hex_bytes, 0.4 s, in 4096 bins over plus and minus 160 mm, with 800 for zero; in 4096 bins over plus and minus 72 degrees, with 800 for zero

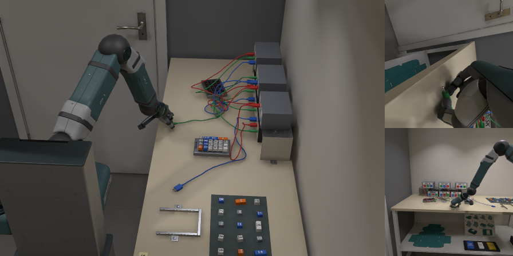R -74 1184 1602, 55 83 9, -16 0 99, 1, tips 17 34 106, 19 55 107, 6 44 68. Base. Camera 1184, 0 60 80, 100 0 0

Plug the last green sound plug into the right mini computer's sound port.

8347F38008C0A05A03FFF8008008008008008008008007E8800800800
